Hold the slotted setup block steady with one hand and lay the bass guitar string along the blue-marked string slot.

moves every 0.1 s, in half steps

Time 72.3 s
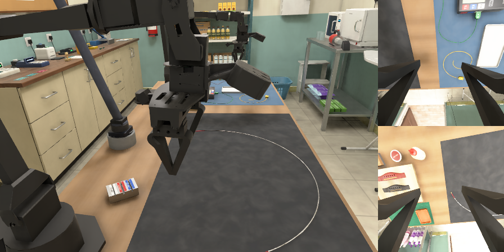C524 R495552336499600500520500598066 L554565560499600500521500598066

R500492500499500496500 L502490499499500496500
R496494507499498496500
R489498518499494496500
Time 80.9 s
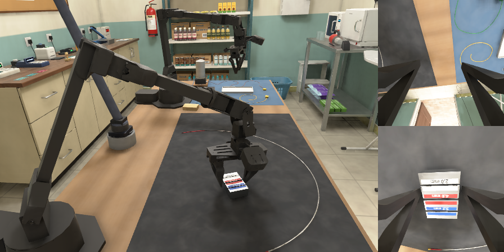C524 R525609395495600499597505524066 L552568540509600497535500594066

R539386484503458489500 L467494345485536469500
R551396475505436488481 L467494345483538470500
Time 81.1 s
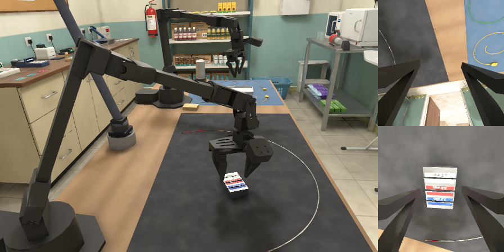C524 R526603394495600498594505533066 L549569528516598492544500590066

R560416464503418489500 L469498344481538470500
R564430456503408489463 L471504342481538472500
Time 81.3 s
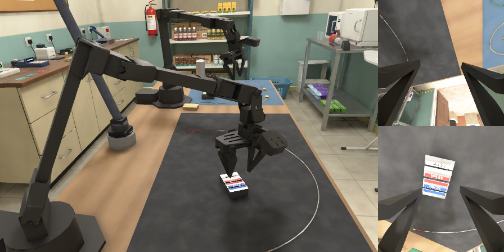C524 R529599393496600498588504548061 L547569520521597488551500586066

R565446452501404489500 L470514340482536474500
R565462450502402491500 L472518339483536476500
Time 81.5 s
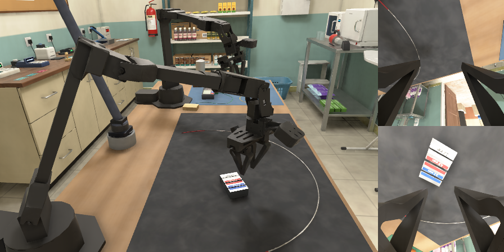C524 R534594388499600499567501574038 L544570505527594479561500579066

R564476448500402492500 L474516339479536477500
R564482448500402492500 L475514336477536478500
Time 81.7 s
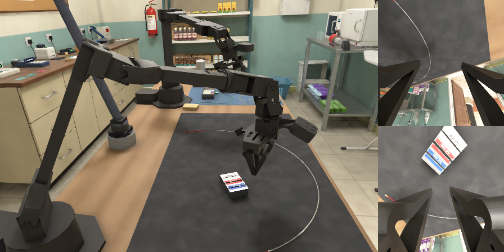C524 R538593386501600499550501587028 L542572496529592474566500575066

R564486448500400492500 L475514336475536478500
R562490449500400492500 L473512335475536480500
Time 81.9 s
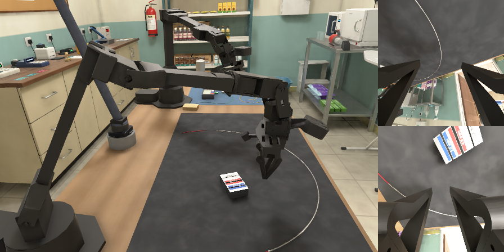C524 R543593381503600499516500599028 L540575481531588464575500567066

R562492449502402493500 L473512335475536480500
R563494451502402493500 L473512335474536483500
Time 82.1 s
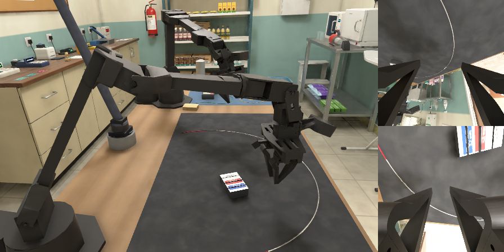C524 R548593377504600500487500599028 L538577469531584457581500559066

R565496450504404493500 L473512335472536483500
R567500449504408493500 L471514336471536486500
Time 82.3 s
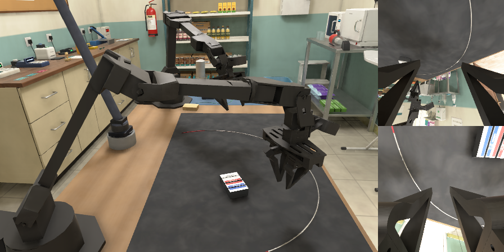C524 R552594373505600502460500591028 L535579456530580449586500550066

R567508449505420494500 L470514338471534486500
R567518451503438495500 L468516339469534488500
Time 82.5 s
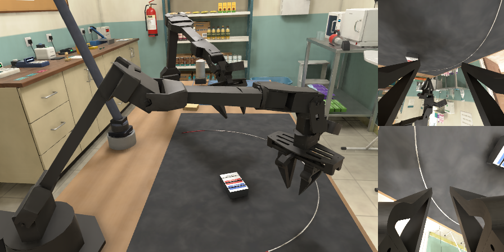C524 R557595369505600504438500579028 L533581444527576441591500542066

R560530462503460495500 L468516339472532489500
R550538473 L468516339472528491500
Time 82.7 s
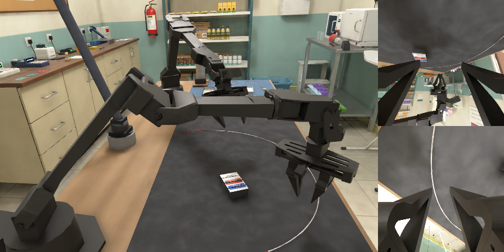C524 R560597366504600505429499571028 L531583435525572435594500535066

R538534487 L469518344477520494500
R526524495501498498500 L472520354484512496500
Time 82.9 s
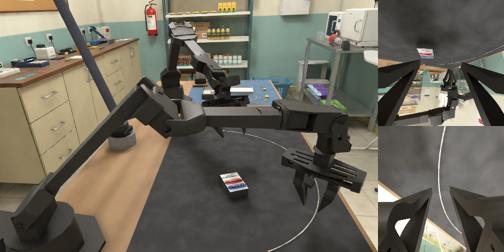C524 R564601364504600506426499567028 L529586423521567429596500528066

L476528380
R513494500 L480536410494504500500
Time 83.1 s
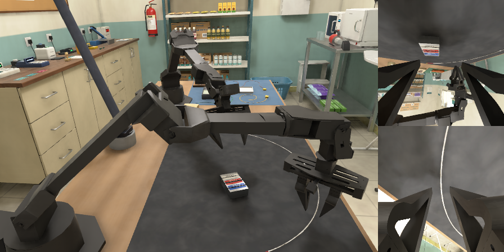C524 R565605364504600506425499567028 L526590410519565426597500525066

L488534445
L495524470
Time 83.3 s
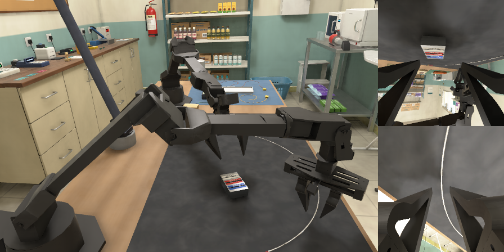C524 R565605364504600506425499567028 L525594406518565426597500524066

L500506485
hold
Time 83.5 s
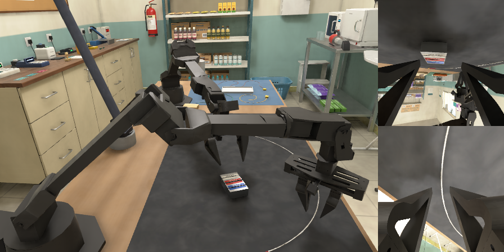C524 R565605364504600506425499567028 L525599405518565426597501524066

hold
hold
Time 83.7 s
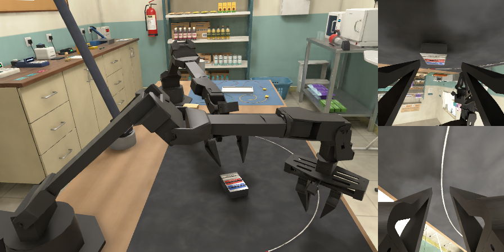C524 R565605364504600506425499567028 L525599405518565426597501524066

R507490502501498496495 L498480480493498496500
R504498507499496496490 L497486470
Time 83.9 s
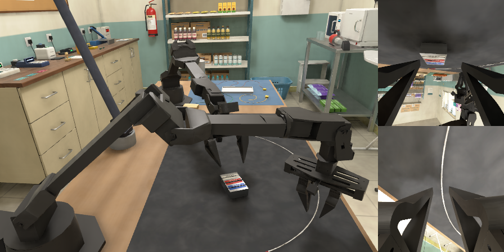C524 R565605364504600506425499566021 L525599404518565426597500524066

R501510512499494496500 L492496459491496496500
R498524515497494497500 L490506457491496496500
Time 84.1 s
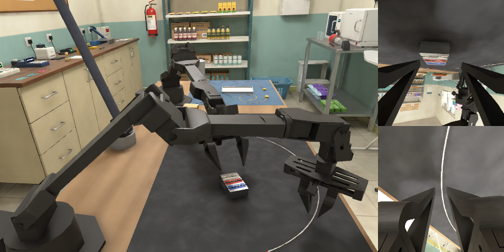C524 R566606364504600506425499566018 L525600402519564426597500525066

R498530513498494499500 L490516465
R500528508 L491520476
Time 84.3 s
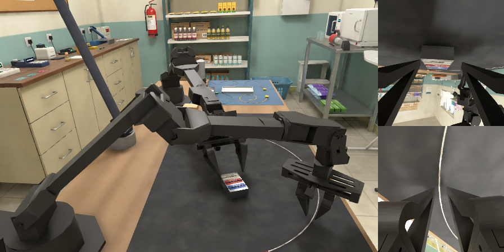C524 R565609365504600505424500564018 L524603400520564425596500526066

R501522504 L496514485
R502516501 L499506490
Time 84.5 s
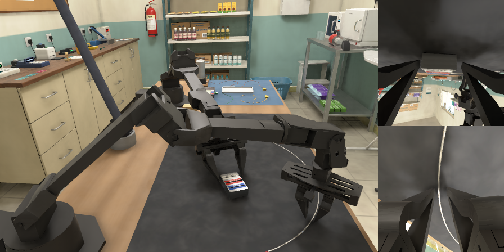C524 R565611365504600505423500564018 L523607399520563425596500526066

L502494491
hold
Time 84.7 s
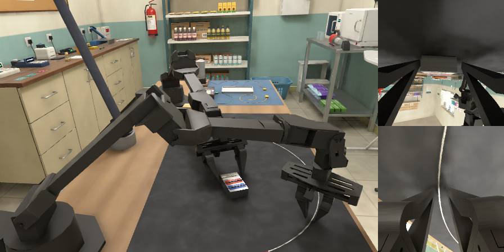C524 R565611365504600505423500564017 L523608398521563425596500526066

L500486494
hold
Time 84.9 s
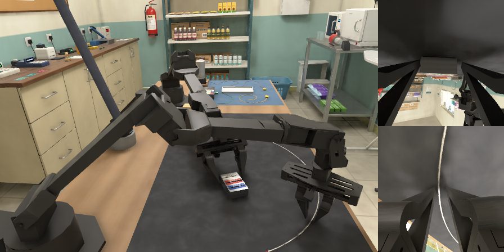C524 R565611365504600505423500564017 L523609398521563425596500526066

L500482494498502499460
L500480494498502499460
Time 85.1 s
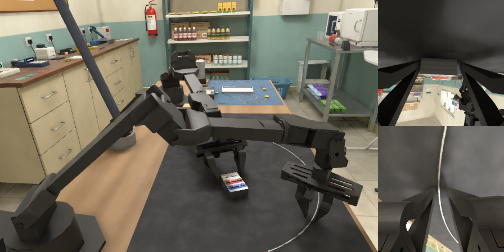C524 R565611365504600505423500564017 L523609399520563425597500526056

L500480494496500499460
L505478494495500497460
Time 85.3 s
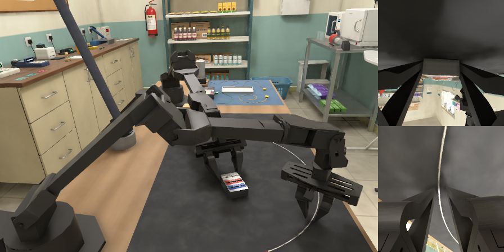C524 R565611365504600505423500564017 L522609398520563425597500526050

R502510501501498498483 L507478494495500497490
L507478494495500497490
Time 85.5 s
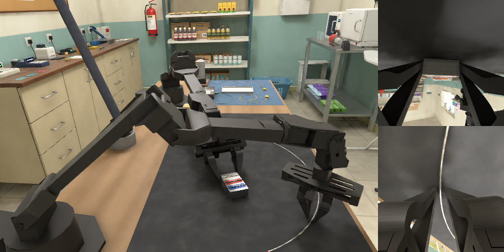C524 R566611365505600505423501564009 L522609398520563425597500526050

L507478494495500497490
R496510507
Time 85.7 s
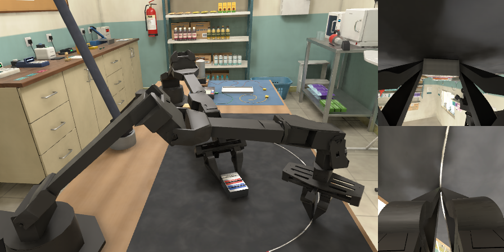C524 R566611365506600505423501564001 L522609398520563425597500526050

R496510507501500502500
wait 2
R495498510
R493484510
R489458514
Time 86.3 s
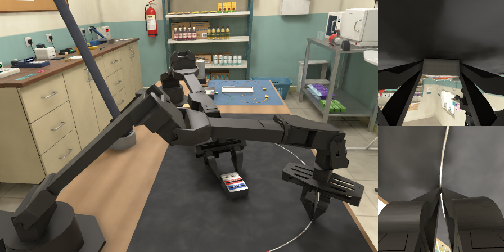C524 R566611365506600505423501564000 L522609398520563425597500526050

R486428517
R485400519502502499500
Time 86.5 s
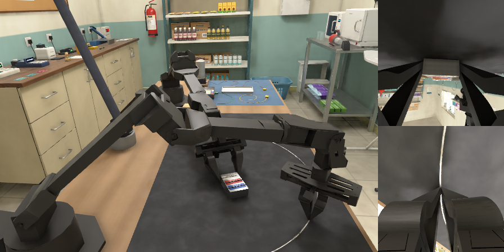C524 R564611365502600504423499564000 L522609398520563425597500526050

R486376525505506494500
R485368534510514493500
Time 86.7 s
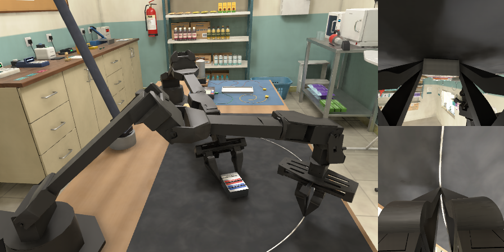C524 R562608367499600504424496565000 L522609398520563425597500526050

R479378548517522493500
R467400558522530496500
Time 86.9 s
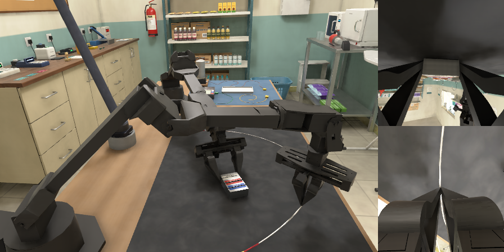C524 R560602369499600507428494569000 L522609398520563425597500526050

R454420565527536498500
R451432566529540498500
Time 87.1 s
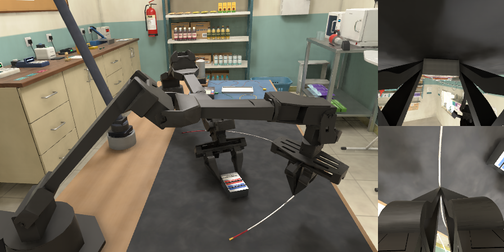C524 R557599373497599512433490574000 L522609398520563425597500526050

R451436566530540497500
R449436569530540495500
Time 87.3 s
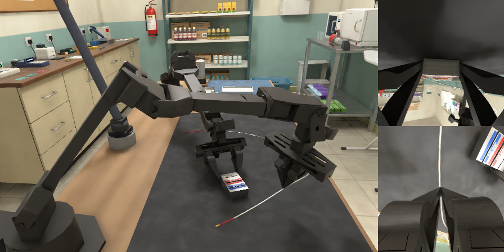C524 R553598377497598519442483580000 L522609398520563425597500526050

R448438571527538494500
R448444571525532493500
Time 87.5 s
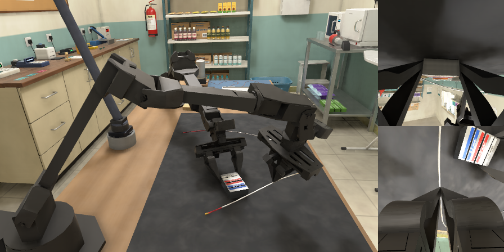C524 R548597384498596528455474585000 L522609398520563425597500526050

R453452568518522491500
R462466555514514490500
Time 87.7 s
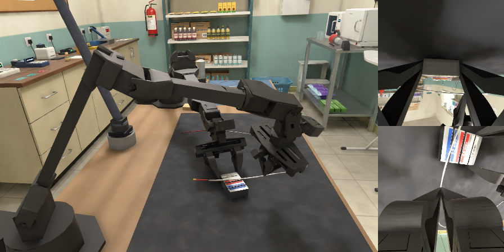C524 R544596389500595532461470587000 L522609398520563425597500526050

R474478541
R484484525
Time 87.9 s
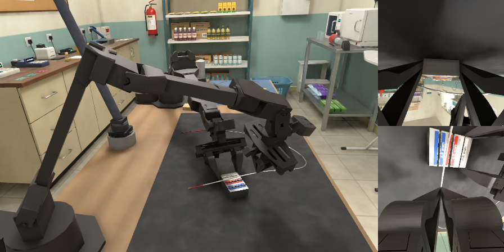C524 R541597392501594534463469588000 L522609398520563425597500526050

R494484516
hold
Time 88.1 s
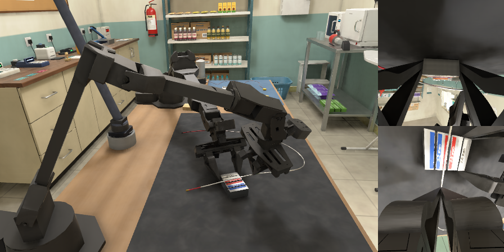C524 R539600393501594534464468588000 L522609398520563425597500526050

R504466507
hold
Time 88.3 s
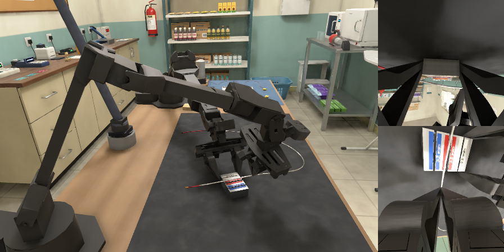C524 R539600394501594535464468588000 L522609398520563425597500526050

R506462505
hold
R503464503501494489500
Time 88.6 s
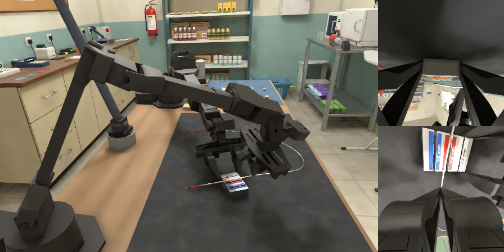C524 R539601394501594535464468588000 L522609398520563425597500526050

R500468500500484487500
R495474497498474486500
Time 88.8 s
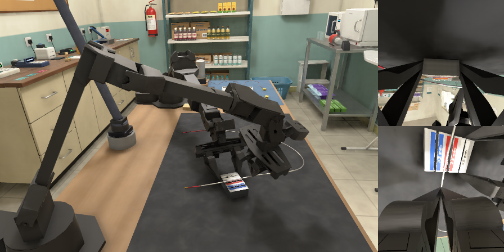C524 R539601393501594534460469586000 L522609398520563425597500526050

R492478494497468484500
R493478496498472486500
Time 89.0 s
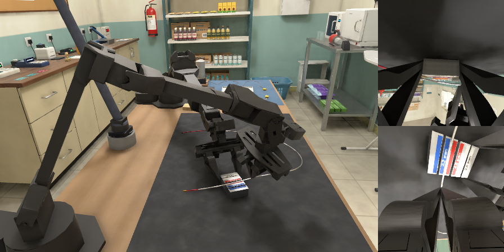C524 R538602393500594533454471584000 L522609398520563425597500526050

hold
hold
